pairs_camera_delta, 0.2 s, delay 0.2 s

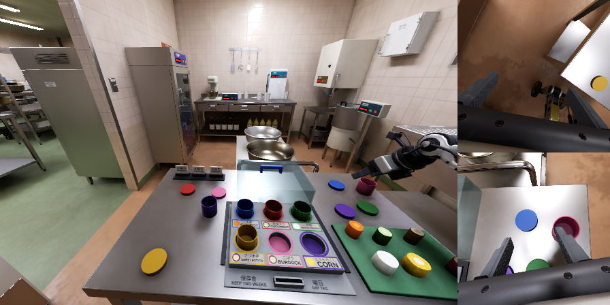R 499 81 558, -11 46 88, 98 -8 17, 69. L -445 122 226, -5 82 56, 95 -14 29, 110. Base. Camera 429, 0 -89 -45

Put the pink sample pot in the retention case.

R: position x=+57 y=-2 z=+27 rotation rx=+3.6 ry=+5.2 rz=+2.9 | L: position x=+0 y=+0 z=+0
